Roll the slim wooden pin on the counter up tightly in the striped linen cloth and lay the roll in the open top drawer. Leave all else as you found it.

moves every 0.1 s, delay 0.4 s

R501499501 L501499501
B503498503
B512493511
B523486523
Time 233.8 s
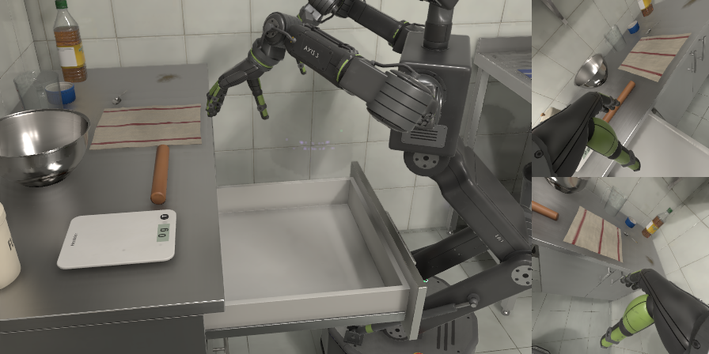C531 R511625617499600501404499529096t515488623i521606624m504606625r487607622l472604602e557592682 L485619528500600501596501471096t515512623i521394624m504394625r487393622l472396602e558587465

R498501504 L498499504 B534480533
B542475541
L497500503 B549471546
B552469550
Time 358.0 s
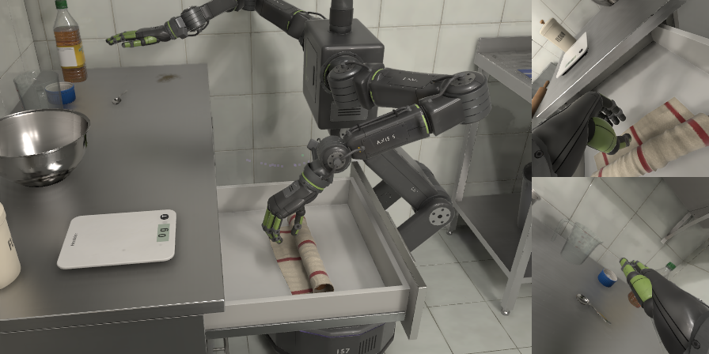C531 R396633659453588496412453490029t556604574i527643597m504653602r482645597l460623585e483597727 L512679495502600500598498518023t515472625i521435625m504434625r488434621l472433609e602603507

L520507504500501498500t500504501i500499501
L513508502
L506505501
hold
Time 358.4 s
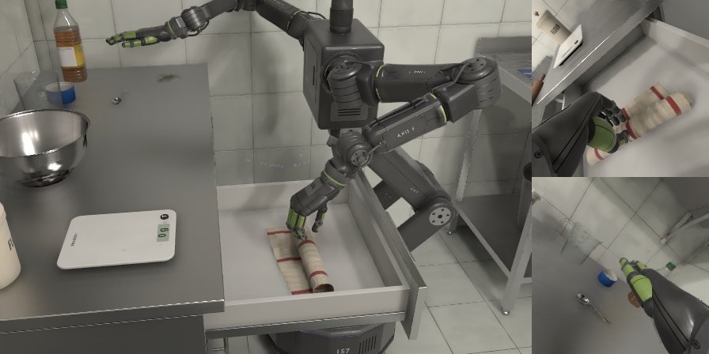C531 R396633659453588496412453490029t556604574i527643597m504653602r482645597l460623585e483597727 L525679498507600501598492518017t515468624i521436625m504435625r488435621l472433609e610599517

L500500500
hold
hold
L499502501
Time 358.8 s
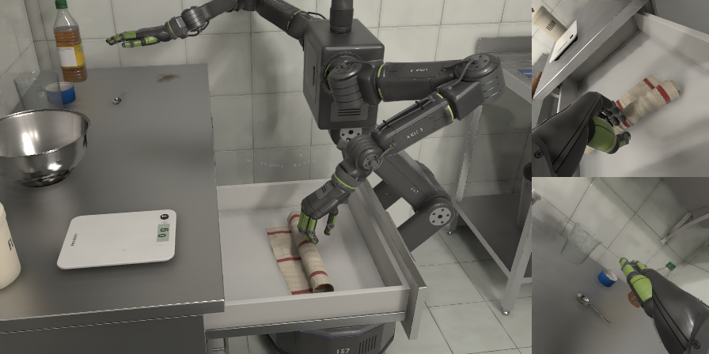C531 R396633659453588496412453490029t556604574i527643597m504653602r482645597l460623585e483597727 L530682499509600501598491518019t515470624i521436626m504436625r488435621l472433609e613598521

L499504501
L500505500
L500505500
L500505501
L500505501
hold
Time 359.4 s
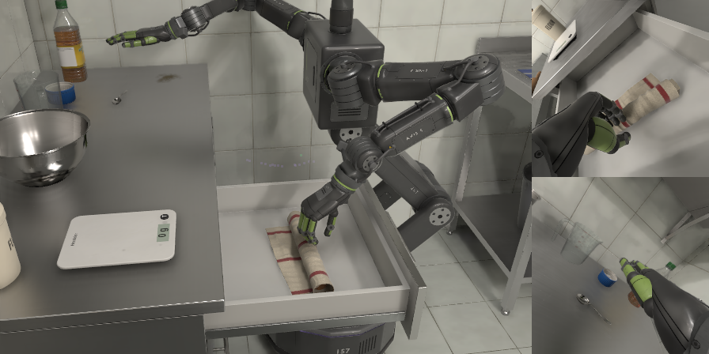C531 R396633659453588496412453490029t556604574i527643597m504653602r482645597l460623585e483597727 L530683499509600501598491518019t515470624i521436626m504436625r488435621l472433609e613598520

L499500500
hold
hold
hold
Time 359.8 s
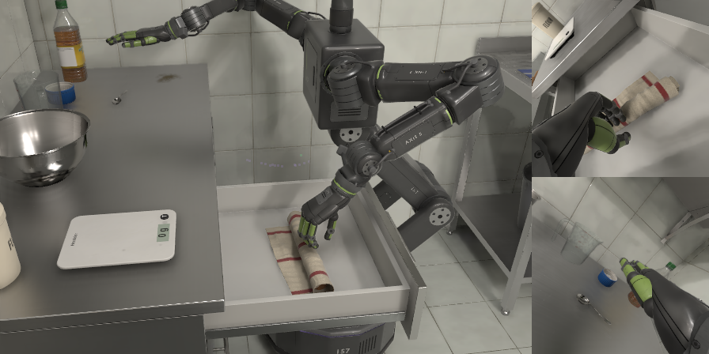C531 R396633659453588496412453490029t556604574i527643597m504653602r482645597l460623585e483597727 L530686499509600501598491518019t515470624i521436626m504436625r488435621l472433609e612599519

hold
L500500501
hold
L500500501
hold
L499501500
hold
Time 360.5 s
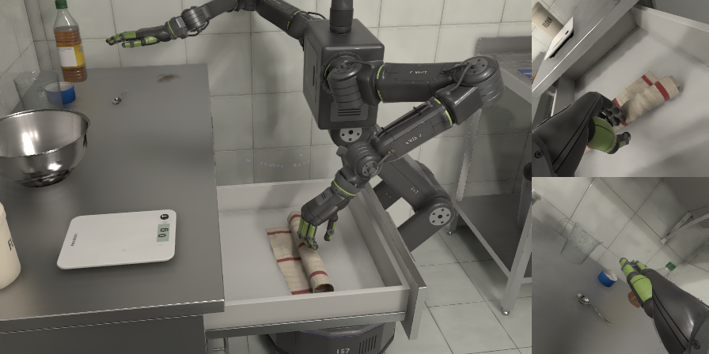C531 R396633659453588496412453490029t556604574i527643597m504653602r482645597l460623585e483597727 L530686499509600501598491518019t515470624i521436626m504436625r488435621l472433609e612599519

hold
L500500501m500500501
hold
hold
hold
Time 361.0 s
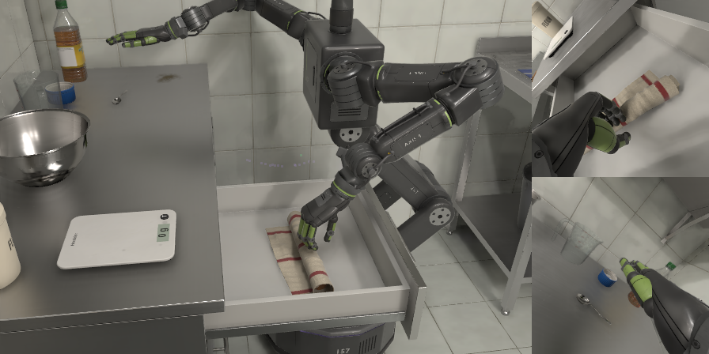C531 R396633659453588496412453490029t556604574i527643597m504653602r482645597l460623585e483597727 L530687499509600501598491518019t515470624i521436626m504436625r488435621l472433609e612599518

L498500500i501499499m501499500
L496500499
L495499499501500501500m501498501
L494499500
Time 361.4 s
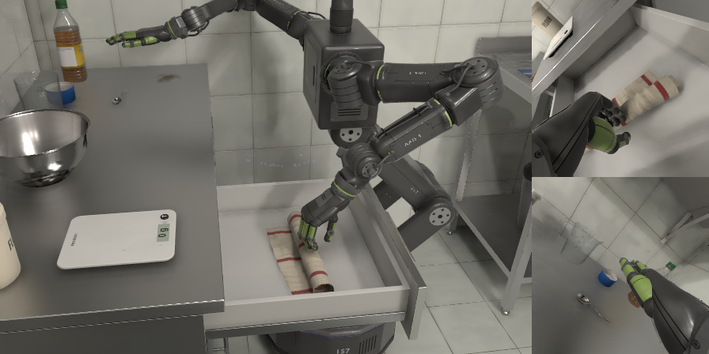C531 R396633659453588496412453490029t556604574i527643597m504653602r482645597l460623585e483597727 L530687499509600501598491518019t515471624i521436626m504437625r488435621l472433609e612599518

L493500500500500501500i500499501
L492500499m499497501
L492500499500500501500
L492501499i500498501
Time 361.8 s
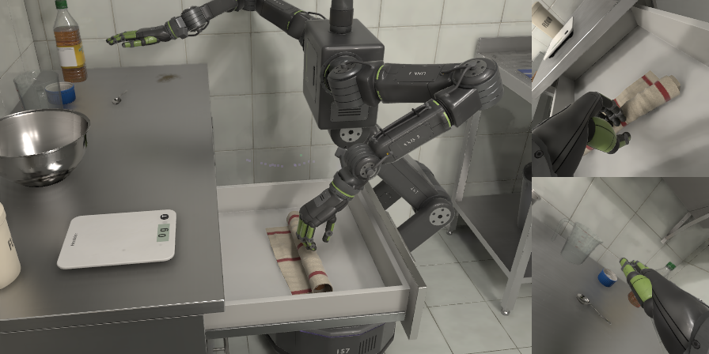C531 R396633659453588496412453490029t556604574i527643597m504653602r482645597l460623585e483597727 L529687498508600502598492518019t515471624i521436625m505437625r488435621l472433609e611600518

L491501498499500501500
L491501498i500496501
L491501499500500501500m500497501
L492501498500500501500m500497501
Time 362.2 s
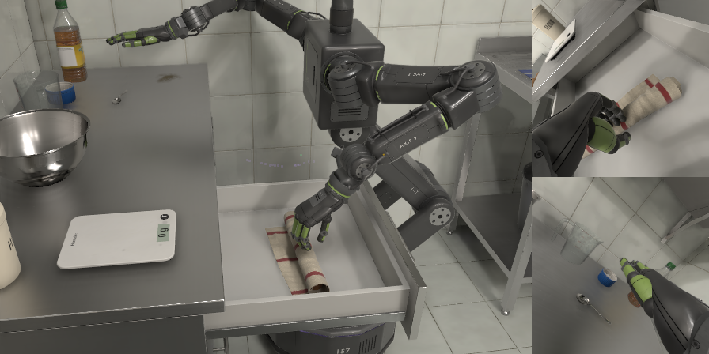C531 R396633659453588496412453490029t556604574i527643597m504653602r482645597l460623585e483597727 L525686498506600501598494518019t515471624i521437625m504436625r488435621l472433609e610601515

L492502498
L492502499500500501500
L493501499
L493501499500500501500i500501500
